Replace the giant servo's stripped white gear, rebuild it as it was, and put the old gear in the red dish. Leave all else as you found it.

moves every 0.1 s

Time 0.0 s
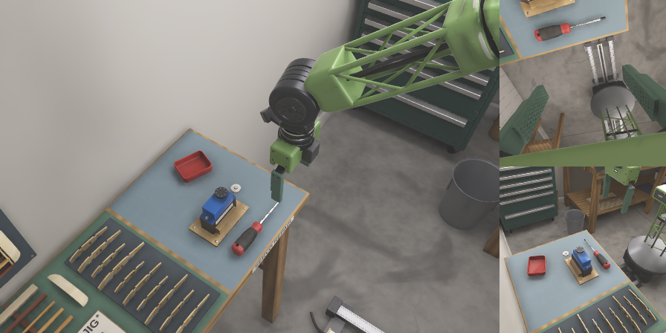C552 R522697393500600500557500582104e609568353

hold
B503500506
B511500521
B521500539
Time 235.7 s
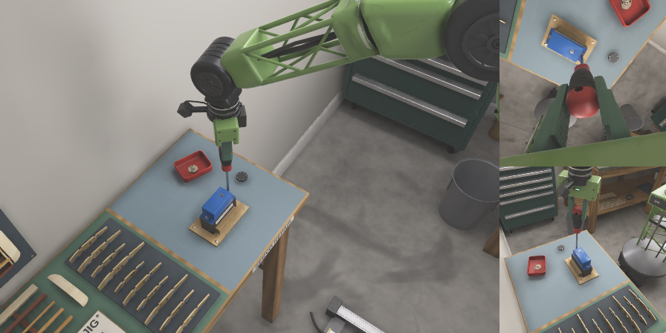C552 R486701413499600501492499600031e578580369

R500503499500542500500
R500503500500542500500
R500503500500542500500
R500503500500541500500
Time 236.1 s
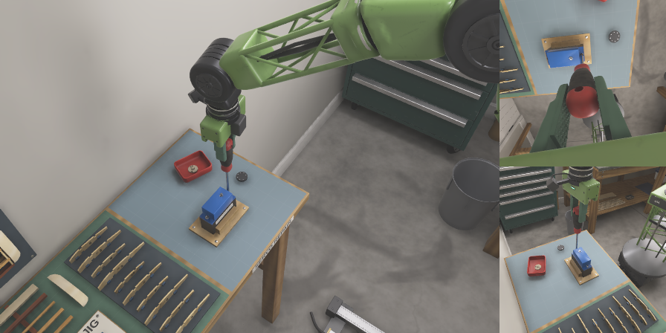C552 R486701413499600502551499586031e578580369

R500503500500541500500
R500503500500542500500
R499503500500542500500
R499503500500542500500
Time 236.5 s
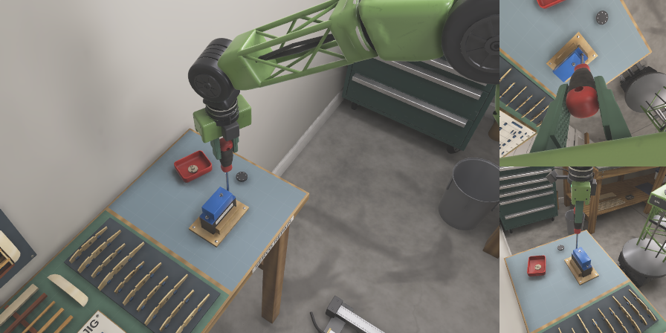C552 R486701413500600502591499541031e577581369

R499503500500541500500
R500503500500541500500
R500503500500542500500
R500503500500542500500
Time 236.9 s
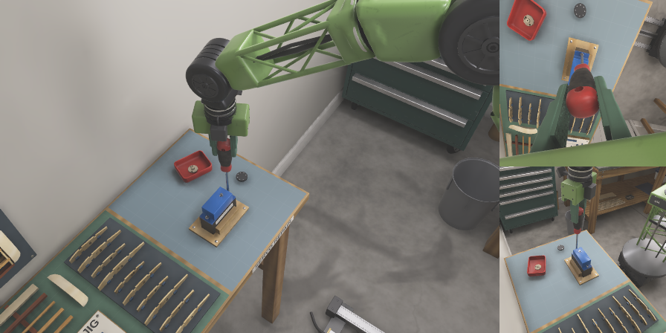C552 R486701413501600501598499481031e577581369

R499503501500542500500
R500503501500542500500
R500503501500541500500
R500503500500541500500
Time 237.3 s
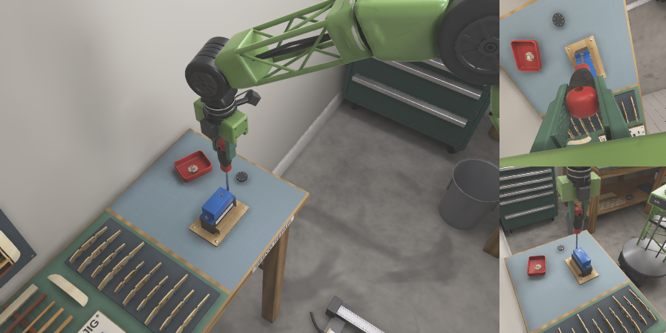C552 R486701413502600500569499428031e576582370

R499503500500542500500
R500503501500543500500
R500503501500544500500
R500503501500544500500
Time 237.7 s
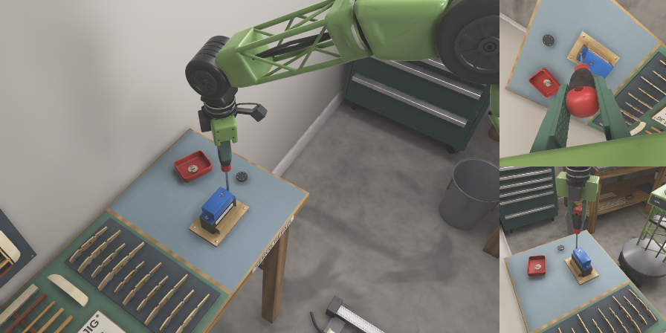C552 R485701413501600499514499401031e576582370

R500503501500540500500
R500503500500525500500
hold
hold
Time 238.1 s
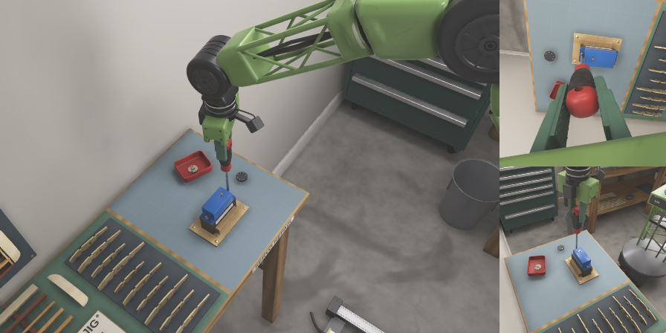C552 R485701413501600499476499403031e576582370

R500503500500501500500
hold
R500502500
R500500500
R500499500500498500500
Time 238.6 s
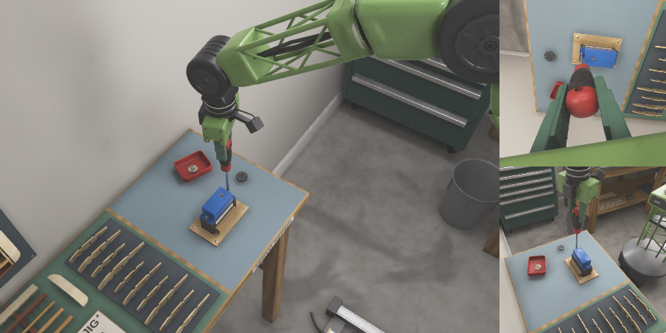C552 R485701413501600498476499403031e577582370

R500498500500484500500
R500498500500468500500
R500499500500461500500
R500500499500459500500
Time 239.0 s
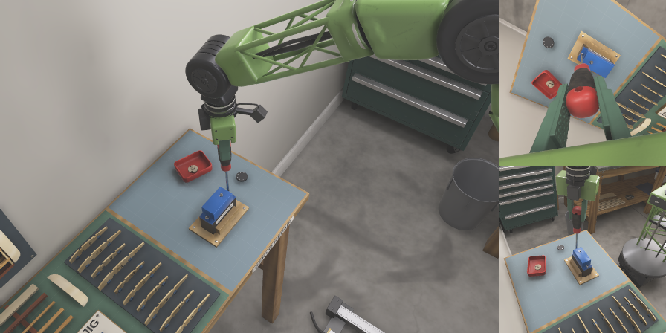C552 R485700413501600499523499403031e577582370

R500500499500458500500
R500500499500459500500
R501500500500459500500
R501500500500459500500
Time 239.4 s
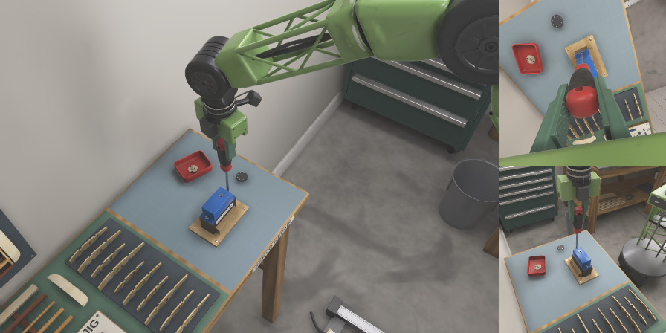C552 R486700413502600500576499435031e576582370

R501499500500460500500
R500500500500460500500
R500500500500460500500
R501500500500460500500
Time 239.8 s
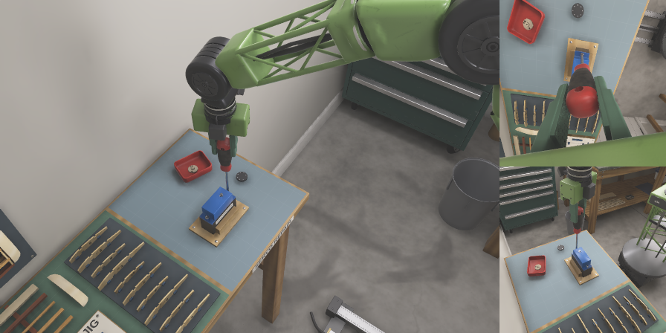C552 R486700413501600501599499490031e577581369

R501500500500460500500
R501500500500459500500
R500500500500459500500
R501499500500460500500
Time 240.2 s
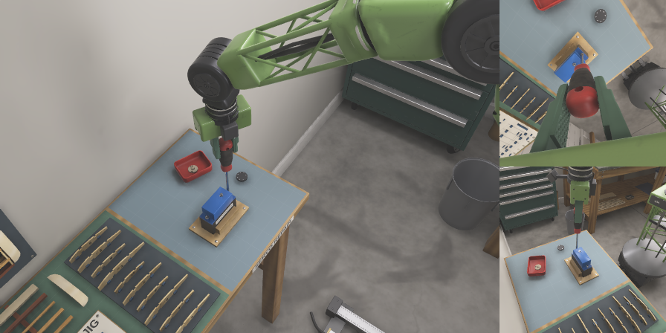C552 R486700413500600501587499549031e577581369

R500500501500460500500
R500500501500460500500
R500500501500460500500
R500499501500459500500
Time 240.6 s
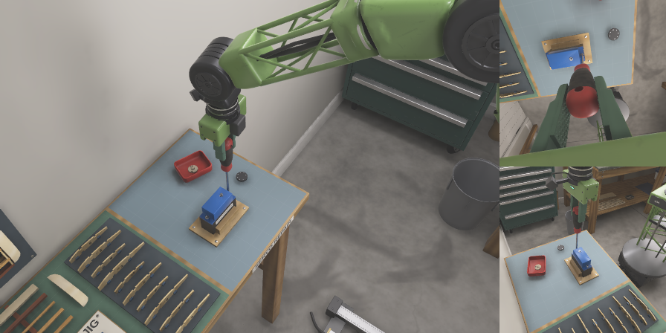C552 R486700413499600501543499590031e578580369

R500499501500459500500
R500500500500460500500
R500500500500460500500
R500500500500460500500
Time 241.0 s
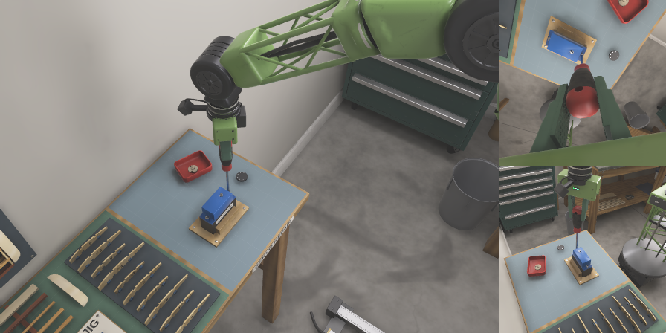C552 R486700413499600501483499599031e578580369

R500500500500460500500
R500500500500460500500
R499500501500459500500
R499500501500459500500
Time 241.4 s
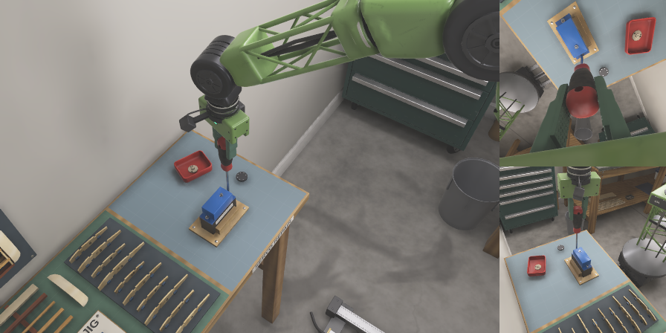C552 R486700414499600500429499571031e578581370

R499500500500460501500
R500499500500460501500
R500500500500461500500
R500502500500475500500
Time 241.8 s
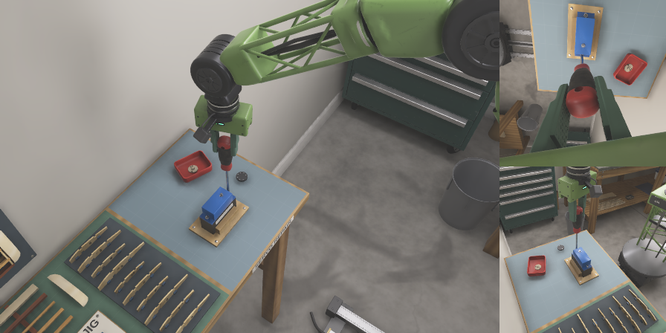C552 R486700414498600499402499521031e578581370

R499504500500493500500
R500503500500514500500
R500503500500531500500
R501503500500539500500
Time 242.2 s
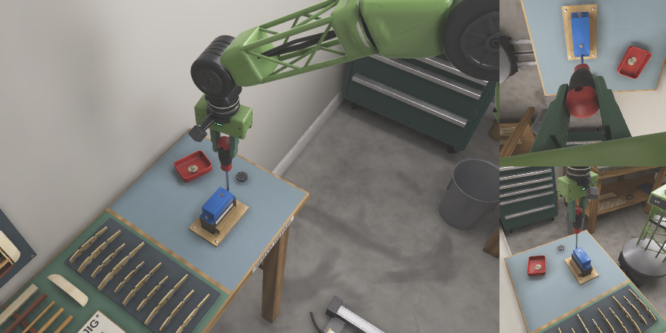C552 R486701414498600499411499546031e578581370

R500503500500541500500
R500503500500542500500
R500503500500542500500
R500503500500541500500
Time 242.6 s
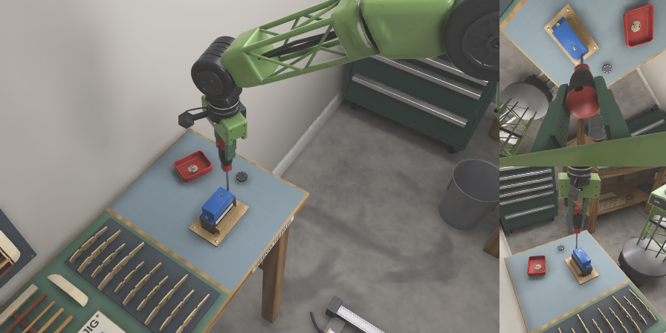C552 R486701414498600500448499585031e578581370

R500503499500541500500
R500503499500542500500
R500503499500542500500
R500503500500541500500
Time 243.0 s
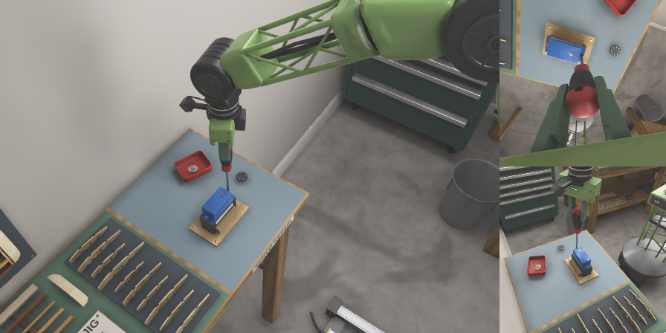C552 R486701413499600501506499600031e578580369

R500503500500541500500
R500503500500542500500
R500503499500542500500
R500503499500542500500
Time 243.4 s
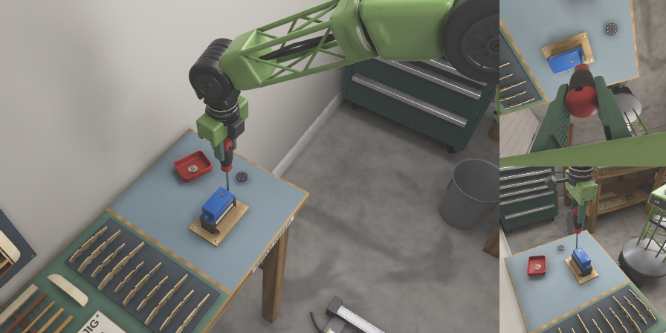C552 R486701413500600502568499573031e577581369

R500503500500541500500
R500503500500541500500
R499503500500542500500
R499503500500542500500
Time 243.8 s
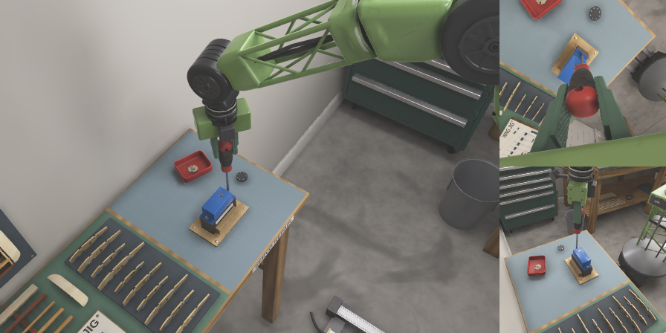C552 R486701413501600502598499520031e577581369

R499503500500542500500
R500503500500541500500
R500503501500541500500
R500503501500542500500
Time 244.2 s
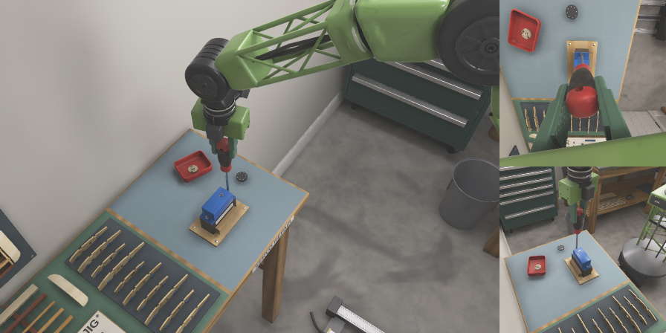C552 R486701413502600501592499461031e576582369

R500503501500542500500
R500503500500542500500
R500503500500542500500
R500503501500542500500
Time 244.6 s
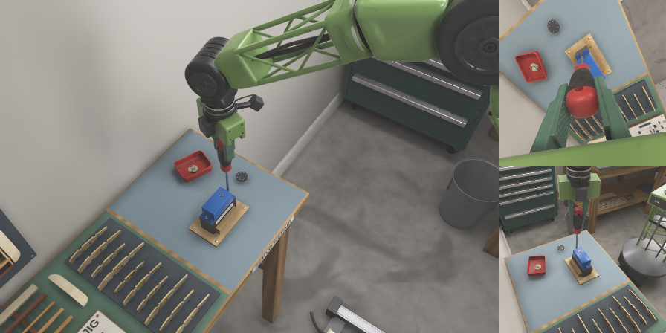C552 R485701413502600500552499415031e576582370

R500503501500542500500
R500503501500543500500
R500503500500543500500
R500503501500541500500
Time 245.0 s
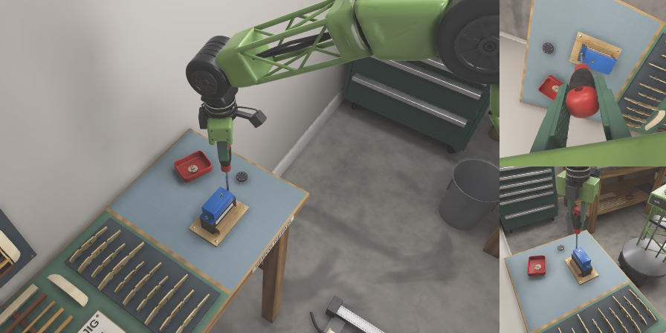C552 R485701413501600499492499400031e576582370

R500503501500528500500
hold
hold
hold
R500500500
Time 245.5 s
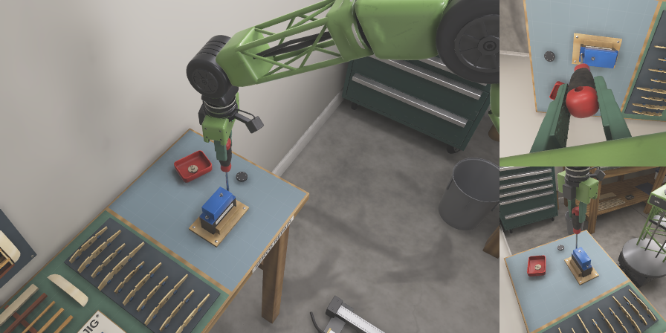C552 R485701413501600498476498403031e576582371

R500498500500498500500
R500498500500484500500
R500499499500468500500
R500500499500461500500
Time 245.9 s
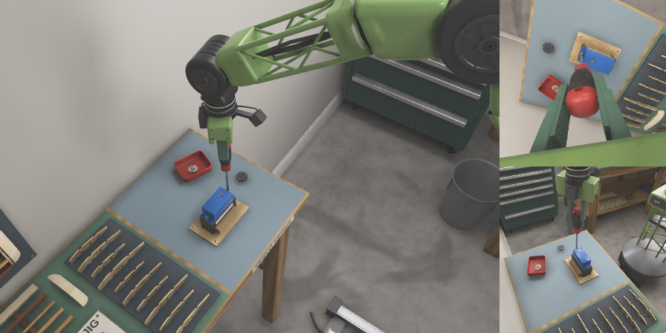C552 R485700413501600499508498400031e576582370

R500500499500459500500
R500499500500458500500
R500500500500459500500
R501500499500460500500
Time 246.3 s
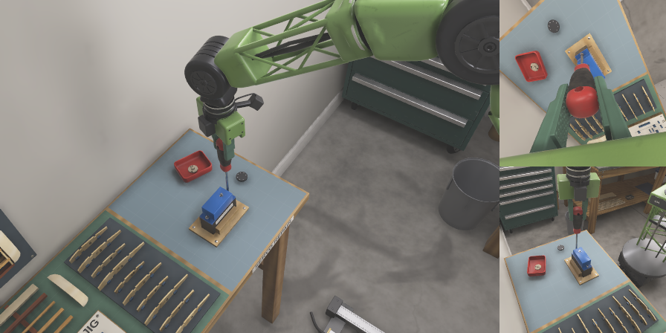C552 R485700413502600500565499424031e576582370

R501500499500460500500
R501499500500459500500
R501500501500459500500
R500500500500460500500
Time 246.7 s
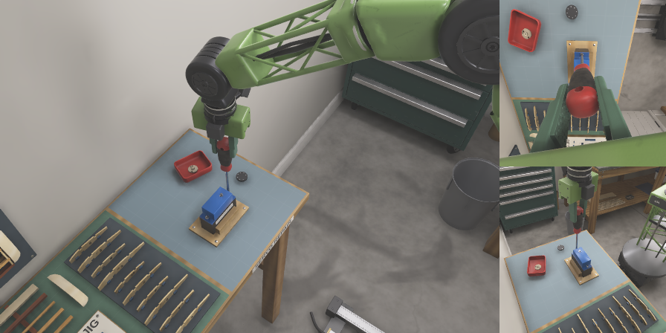C552 R486700413501600501597499475031e577581369

R500500500500460500500
R501500500500460500500
R501500500500460500500
R501499500500459500500
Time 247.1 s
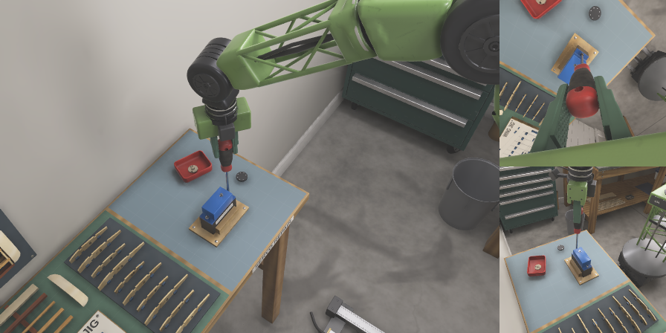C552 R486700413501600501594499535031e577581369

R500499501500459500500
R500500501500460500500
R500500500500460500500
R501500500500460500500
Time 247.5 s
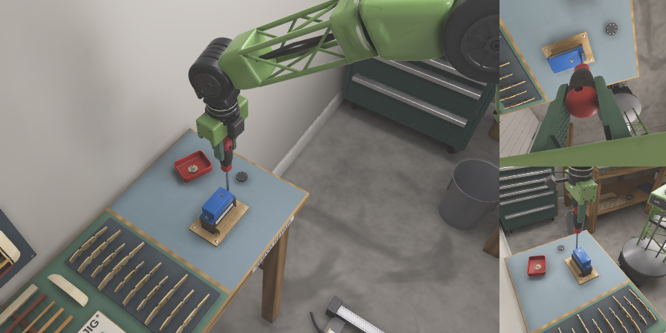C552 R486700413500600501556499583031e578581369

R500499501500460500500
R500500501500459500500
R500500501500459500500
R500500500500460500500
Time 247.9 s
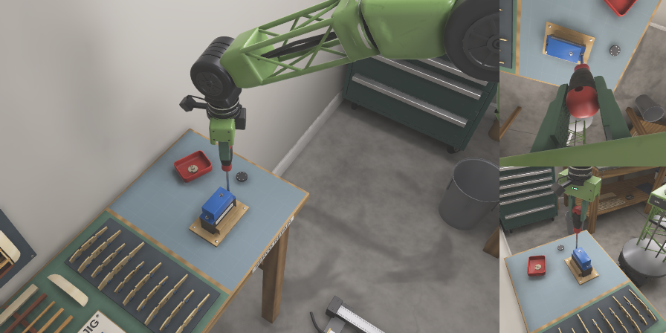C552 R486700414499600501498499600031e578580369

R499500500500460500500
R500500500500460500500
R500500501500460500500
R500500500500459500500
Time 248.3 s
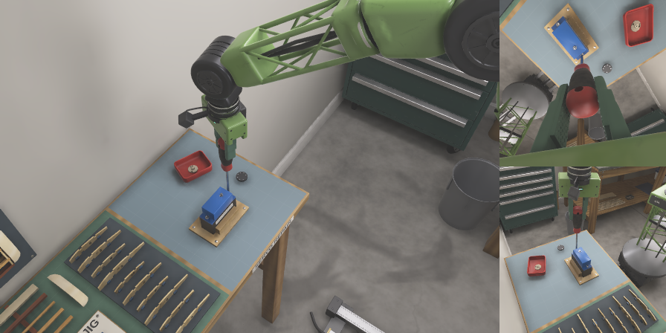C552 R486700414498600500441499581031e578580370

R499500500500459500500
R499499500500460500500
R499500501500460500500
R500500500500462500500
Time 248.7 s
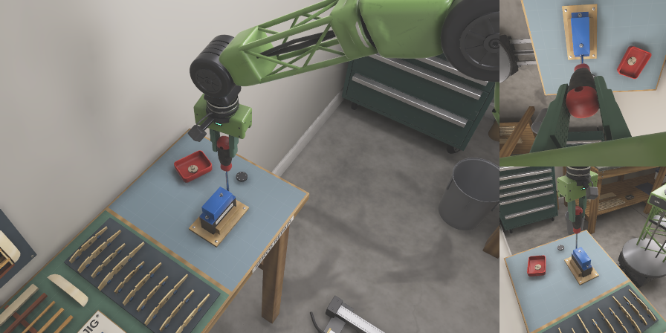C552 R486700414499600499405499533031e578581370

R500502500500475500500
R500503500500492500500
R500503500500514500500
R501503500500531500500
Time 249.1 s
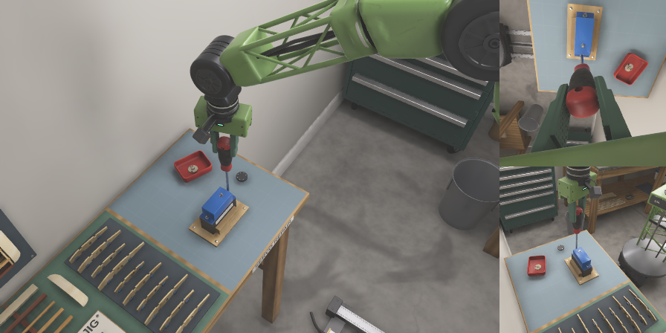C552 R486701414498600499406499533031e578581370

R501503500500539500500
R500503500500541500500
R500503500500542500500
R500503500500542500500
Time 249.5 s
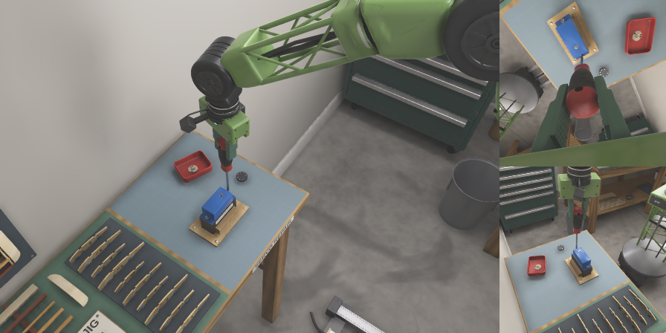C552 R486701414498600500441499581031e578581370

R500503500500542500500
R500503499500541500500
R500503499500541500500
R500503500500542500500
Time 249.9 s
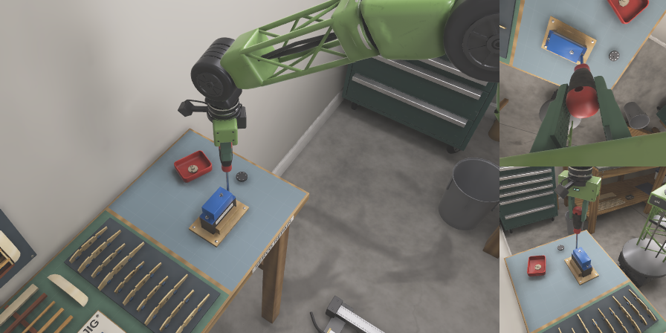C552 R486701413499600501498499600031e578580369

R500503500500542500500
R500503499500541500500
R500503499500541500500
R500503500500542500500
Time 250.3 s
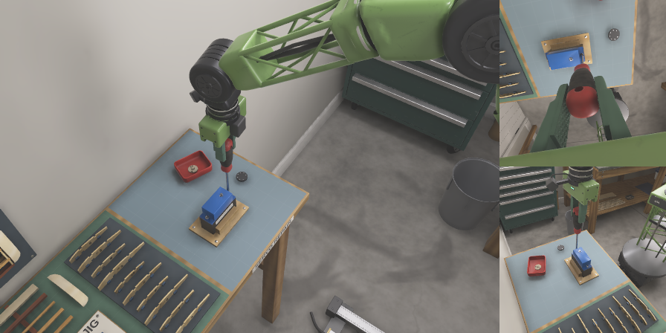C552 R486701413499600502550499587031e577581369

R500503500500542500500
R500503500500541500500
R499503500500541500500
R499503500500542500500
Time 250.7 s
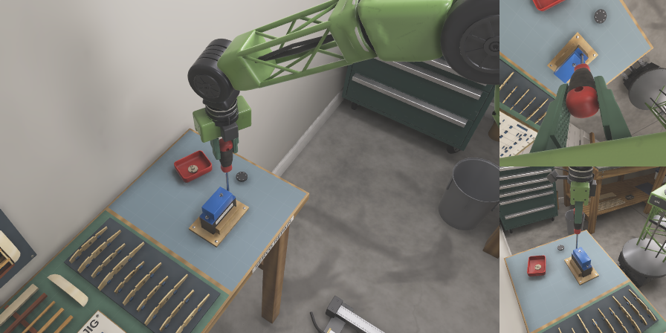C552 R486701413501600502594499535031e577581369

R499503500500542500500
R500503500500542500500
R500503500500541500500
R500503500500541500500
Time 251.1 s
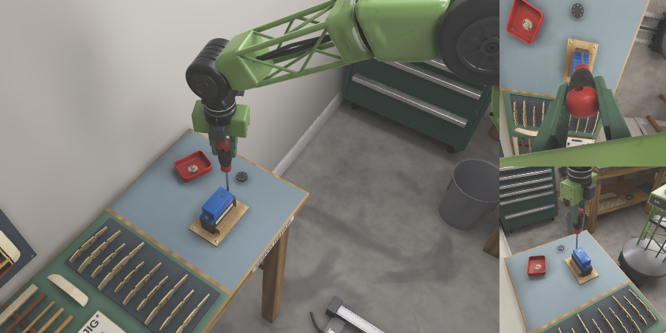C552 R486701413502600501597499475031e576582369

R500503500500542500500
R500503501500542500500
R500503501500541500500
R499503501500542500500
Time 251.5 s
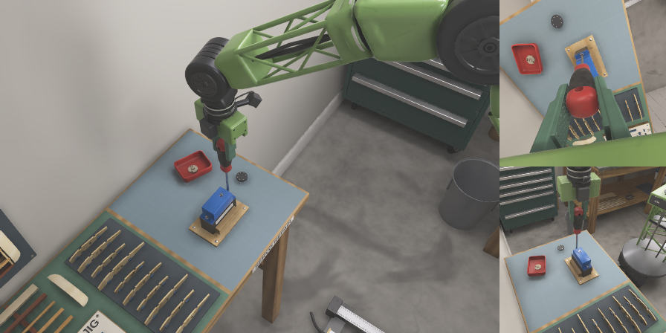C552 R486701413502600500565499424031e576582370

R499503501500543500500
R500503501500543500500
R500503500500543500500
R500503500500543500500
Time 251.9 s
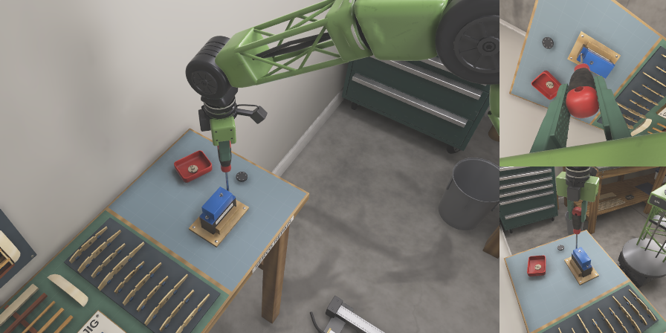C552 R485701413501600499515498401031e576582370

R500503500500541500500
R500503501500527500500
hold
R500503500500503500500
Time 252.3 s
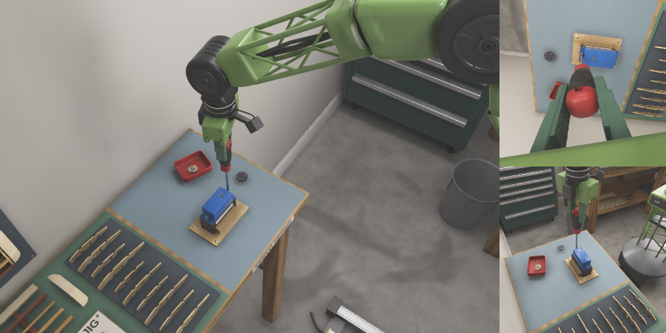C552 R485701413501600498476498403031e576582371

hold
hold
R499500500
R500498500500497500500
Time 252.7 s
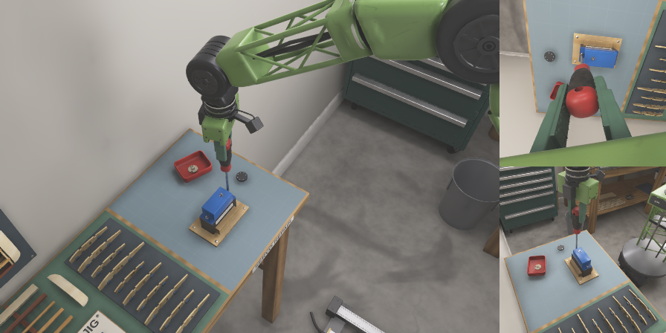C552 R485701413501600498476498403031e576582370

R500498500500482500500
R500499499500467500500
R500500499500460500500
R500500499500458500500
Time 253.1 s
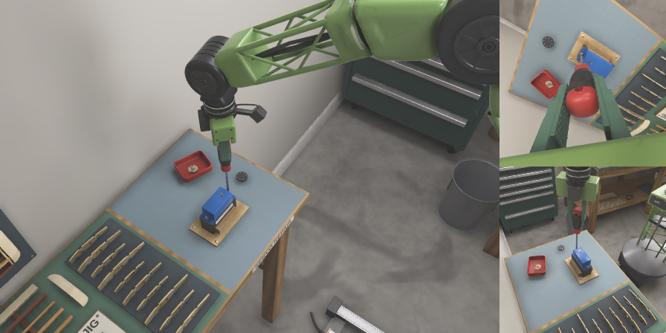C552 R485701413502600499525499403031e576582370

R500499500500458500500
R500500500500459500500
R501500500500460500500
R501500500500460500500
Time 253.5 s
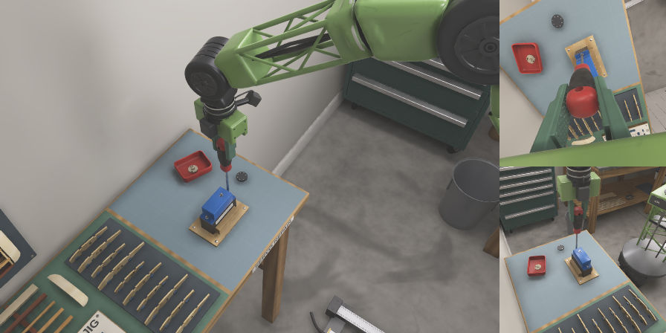C552 R486701413502600500571499430031e576582370

R501500499500460500500
R501500500500459500500
R501499500500459500500
R500500500500460500500
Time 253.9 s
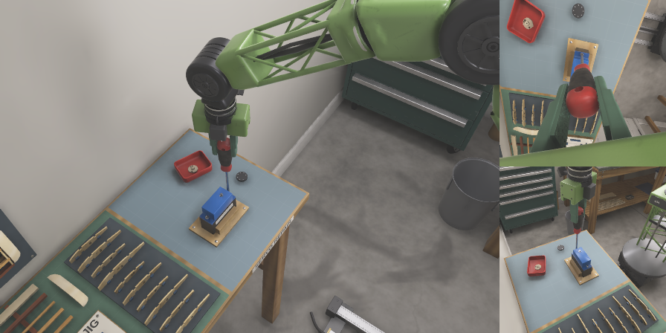C552 R486700413501600501600499492031e577581369

R500500500500460500500
R501500500500460500500
R501499501500460500500
R501499501500460500500
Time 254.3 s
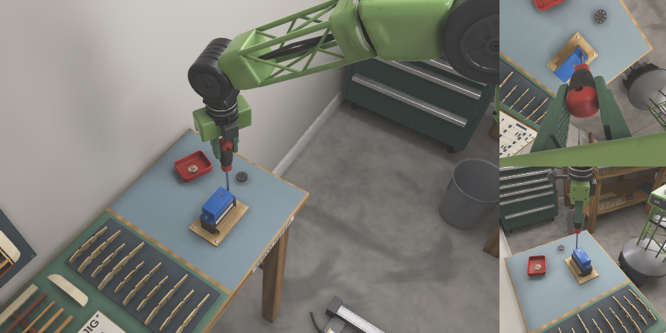C552 R486700413500600502586499550031e577581369

R500500501500459500500
R500500500500459500500
R500500500500460500500
R500500501500460500500
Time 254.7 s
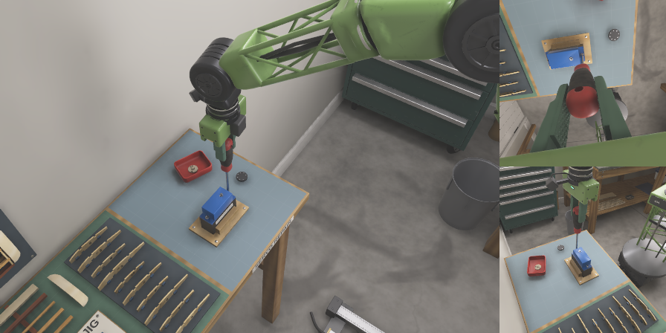C552 R486700413499600501542499591031e578580369

R500500501500460500500
R500500500500460500500
R500499500500459500500
R500499500500459500500
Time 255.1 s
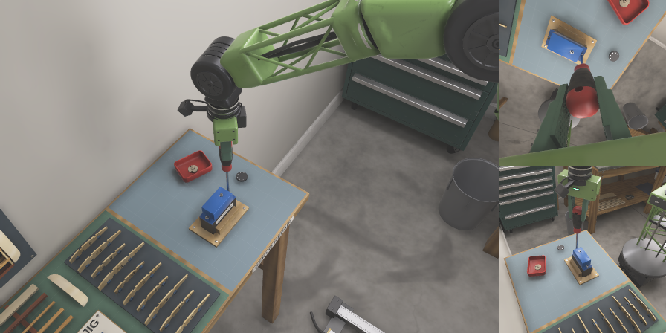C552 R486700413499600501481499598031e578580369

R500500501500460500500
R499500500500460500500
R499500500500460500500
R500500500500460500500
